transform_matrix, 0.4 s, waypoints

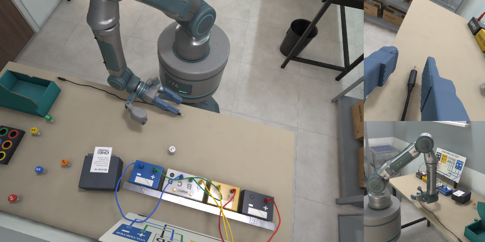R 340 79 44, -8 92 -39, 98 14 13, 38. Base. Camera 712 258 830, -39 -16 -91, -45 89 4
matrix: -0.179 0.981 -0.080 0.340 0.370 0.143 0.918 0.079 0.912 0.135 -0.388 0.044; gripper: 0.038
base: 0.000 0.000 0.000

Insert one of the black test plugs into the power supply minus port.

matrix: -0.179 0.981 -0.080 0.340 0.370 0.143 0.918 0.080 0.912 0.134 -0.388 0.041; gripper: 0.017
